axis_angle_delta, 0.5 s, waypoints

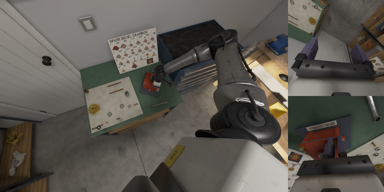R 392 -381 929, 0 0 -100, -47 88 0, 12. L 487 395 1433, 0 0 -100, 0 100 0, 94. Base. Head -45 68. Camera 200 -40 1627, 26 -26 -93, -71 -71 0

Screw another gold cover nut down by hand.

right position: 0.0 0.0 0.0; rotation: 0.00 0.00 -1.00 33.1; gripper: 0.7
left position: 0.0 0.0 0.0
base: 0.0 0.0 0.0
head: 0.4 0.0
